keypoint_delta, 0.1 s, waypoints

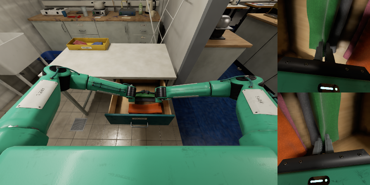R 150 658 468, 0 88 48, 1 -48 88, 8. L -53 660 473, 1 88 47, -1 47 -88, 6. Base. Head 0 52. Camera 1385, 0 79 62, 100 0 0

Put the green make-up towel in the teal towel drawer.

R500506496500498504500502496 L500506497500499504500503496 B499500500 E505500
